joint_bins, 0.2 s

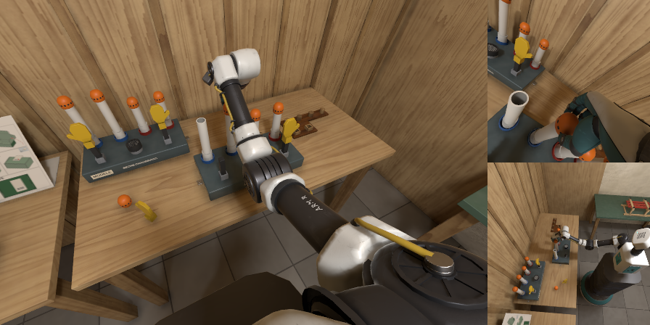R joints 56 4 66 3 -84 -1, 680 -263 284, 0 0 -100, 100 -1 0, 35, tips 15 22 124, 22 72 126, 4 72 125, -12 65 122, -27 67 109. Torso joints 420. Base. Head -25 48. Camera 68 -37 721, 60 -28 -75, -42 -91 0

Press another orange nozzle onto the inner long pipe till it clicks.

128 128 128 129 128 127 53 127 119 133 128 134 131 127 131 129 128 128 128 128 128 128 128 128 128 128 128 128
